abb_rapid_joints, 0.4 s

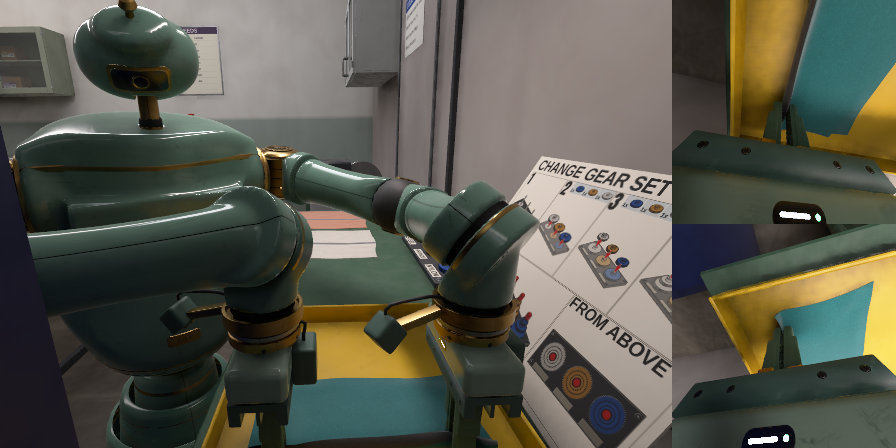R joints 101 9 -84 78 -133 115 -26, 558 -2 23, 1 0 -100, -83 55 0, 2. L joints 97 17 -72 57 118 -123 -43, 659 152 23, -1 1 -100, -83 55 1, 8. Torso joints 200. Base. Camera 830 -116 322, -79 56 -26, 58 81 -1
T_ROB_R: MoveAbsJ [101.4,8.6,-84.1,77.7,-133.1,115.4,-26.0], vmax, fine, tool0;
T_ROB_R: g_MoveTo 2.2;
T_ROB_L: MoveAbsJ [97.2,16.7,-72.3,57.0,117.9,-123.2,-42.8], vmax, fine, tool0;
T_ROB_L: g_MoveTo 8.2;
Set_torso [200.4];
Set_base [0.0,0.0,0.0];

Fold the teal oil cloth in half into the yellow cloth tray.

T_ROB_R: MoveAbsJ [101.5,8.5,-84.3,77.0,-133.0,115.2,-26.4], vmax, fine, tool0;
T_ROB_R: g_MoveTo 2.9;
T_ROB_L: MoveAbsJ [97.2,16.0,-72.2,56.0,117.2,-122.8,-43.4], vmax, fine, tool0;
T_ROB_L: g_MoveTo 4.4;
Set_base [0.2,-0.1,0.0];
